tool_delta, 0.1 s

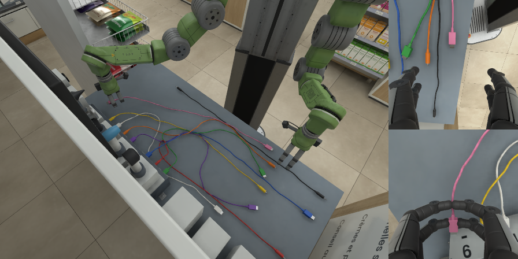R -358 768 625, 1 100 1, 50 0 -86, 0, tips 18 -8 131, 18 4 130, -18 14 130, -18 -14 130. L 395 753 359, 0 100 0, 62 0 79, 126, tips 18 74 147, 18 -74 147, -18 -74 147, -18 74 147. Base. Camera 821, 0 85 52, 100 -1 0

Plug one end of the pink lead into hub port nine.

R479506518500498482501t500519485i500473477m500472480r500529479 L500500500500500500500i500500500 B500500500
